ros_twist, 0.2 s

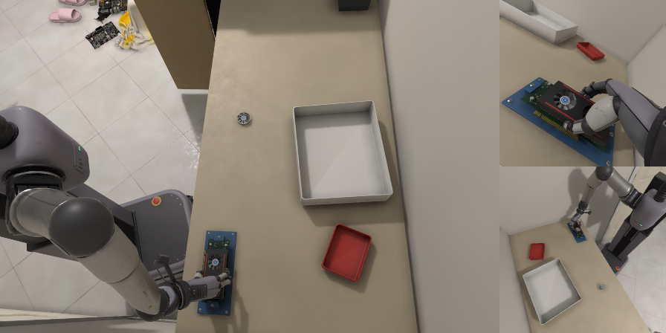R 364 -362 47, 15 39 -91, 94 -35 0, 51, tips 13 8 104, 20 72 105, 5 71 105, -8 34 54. Base. Camera 520 -501 948, 2 41 -91, 95 -29 -10

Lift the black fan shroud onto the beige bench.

twist: {linear: {x: 0.000, y: 0.001, z: 0.010}, angular: {x: 0.00, y: 0.00, z: 0.00}}
gripper: {position: 0.036}
thumb: {thumb_x: 0.008, thumb_y: 0.069, thumb_z: -0.040}
index: {index_x: -0.006, index_y: -0.046, index_z: -0.011}
middle: {middle_x: -0.004, middle_y: -0.041, middle_z: -0.017}
ring: {ring_x: 0.000, ring_y: 0.000, ring_z: -0.007}
cmd_vel: {linear: {x: 0.000, y: 0.000}, angular: {z: 0.00}}
